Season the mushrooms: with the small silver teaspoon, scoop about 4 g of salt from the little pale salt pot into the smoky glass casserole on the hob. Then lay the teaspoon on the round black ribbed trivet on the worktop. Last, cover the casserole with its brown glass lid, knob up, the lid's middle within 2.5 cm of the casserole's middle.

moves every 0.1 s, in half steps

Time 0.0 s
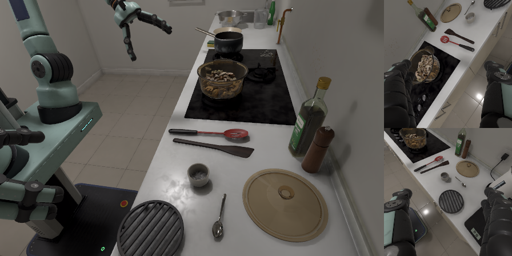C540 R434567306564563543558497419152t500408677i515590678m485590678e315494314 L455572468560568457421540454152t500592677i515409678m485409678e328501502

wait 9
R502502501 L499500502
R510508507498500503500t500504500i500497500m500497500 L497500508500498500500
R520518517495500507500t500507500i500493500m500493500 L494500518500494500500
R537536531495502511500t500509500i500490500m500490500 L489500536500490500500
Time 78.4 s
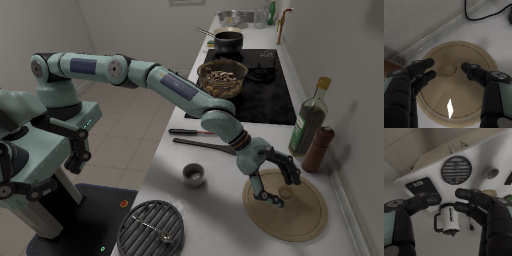C540 R437582310535593487558489580024t500476659i515523660m485523661e327493314 L558636335564566461435519426054t500539677i515462678m485462678e442578413

Lt500495500i500505500m500505500
Lt500495500i500506500m500506500
Lt500495500i500506500m500506500
Lt500495500i500506500m500506500
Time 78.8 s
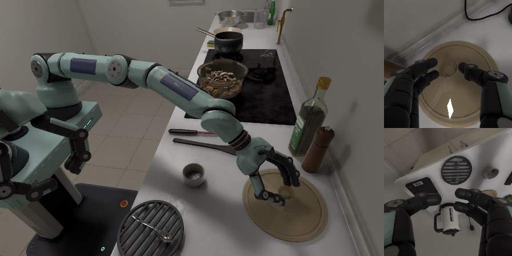C540 R437582310535593487558489580024t500476659i515523660m485523661e327493314 L558636335564566461435519426041t500533677i515469678m485469678e442578413

Lt500499500i500506500m500506500
Lt500501500i500506500m500506500
Li500506500m500501500
Li500506500
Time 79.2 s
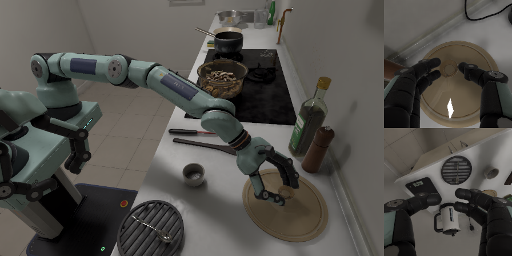C540 R437582310535593487558489580024t500476659i515523660m485523661e327493314 L558636335564566461436519426037t500534677i515476678m485472679e442578413

L500500500i500506500
Li500506500
Li500506500
Li500506500
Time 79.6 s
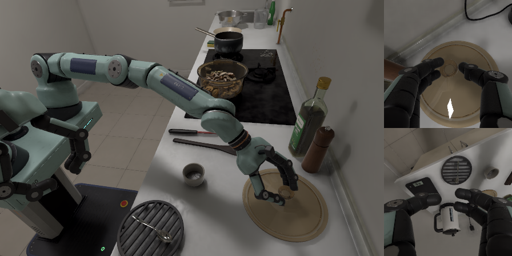C540 R437582310535593487558489580024t500476659i515523660m485523661e327493314 L558636335564566461435519426034t500534677i515483679m485472679e442578413

Li500506500
Lt500495499i500503499m500504499
Lt500488497i500508496m500509497
Lt500482495i500512494m500514496
Lt500482494i500514493m500514496
L499494502t500485495i500513494m500512496
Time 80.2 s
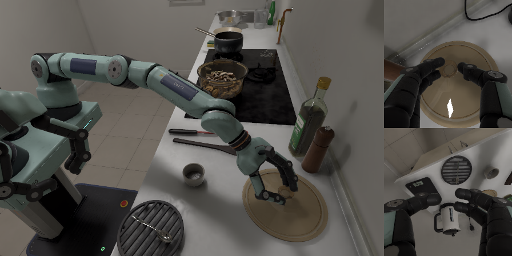C540 R437582310535593487558489580024t500476659i515523660m485523661e327493314 L558637335564566461435519426029t500532676i515484679m485474678e442578413

L498486503t500487496i500512495m500511497
L495476504
L488464506t500485495i500513494m500513496
R498498499 L480454510t500483494i500515493m500515495
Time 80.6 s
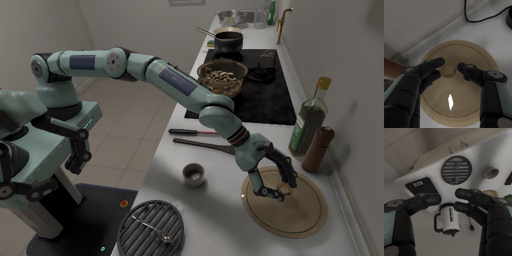C540 R437582310535593487558489580024t500476659i515523660m485523661e327493314 L556633335564566461436519426029t500531676i515485679m485474678e442573415

L478450514t500481494i500516493m500516495
L483466510
R499500502 L492484504i500517492
L497498500
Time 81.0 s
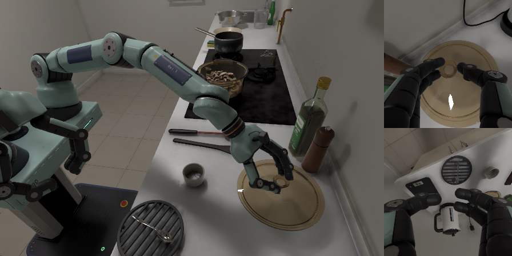C540 R437582309535593487558489580024t500476659i515523660m485523661e327493314 L553627337564566461436519426029t500531676i515485679m485474678e441562419

hold
L499496502
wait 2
L499494502
hold
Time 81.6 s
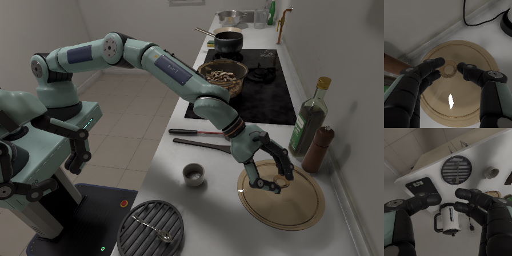C540 R437582309535593487558489580024t500476659i515523660m485523661e327493314 L553627337564566461435519426029t500531676i515485679m485474678e441562419

hold
hold
L494492505
L487484515
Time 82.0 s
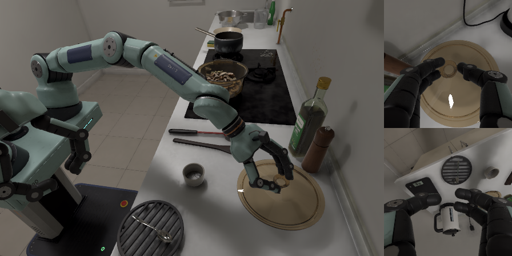C540 R437582309535593487558489580024t500476659i515523660m485523661e327493314 L553627338564566461435518426029t500531676i515485679m485474678e441561420

L477470528500498500500
L467460540e484422540
L455448554500496500500e474402547
L446442565500496500500
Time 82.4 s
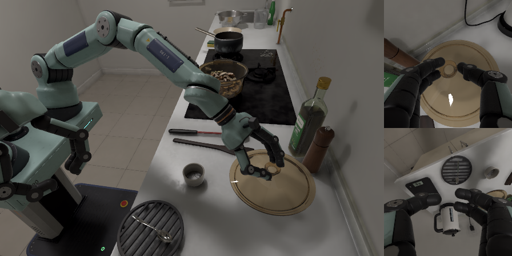C540 R437582309535593488558489580024t500476659i515523660m485523661e327493314 L547620346565566462437519425029t500531676i515485679m485474678e438546427

L443438573500496500500
L445440577502496501500
L452444581502496501500
L460446587500494503500
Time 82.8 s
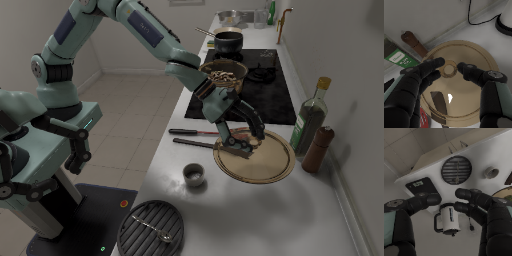C540 R437582309535593488558489580024t500476659i515523660m485523661e327493314 L536608361566566464439519423029t500531676i515485679m485474678e427525437

L469452596500494503500
L475456600502494501500
L479460605502494501500
L482460605500494500500
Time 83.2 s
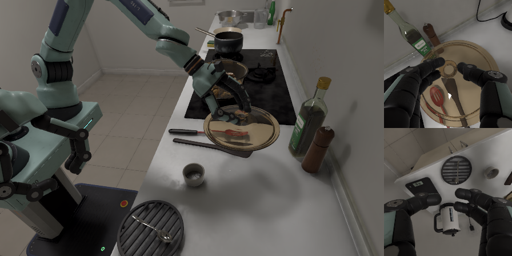C540 R437582310535593488558489580024t500476659i515523660m485523661e327493314 L530599382567566467443519420029t500531676i515485679m485474678e418513450

L483460606500494500500
L483462606502494501500
L485466607502494501500e468480586
L488472607
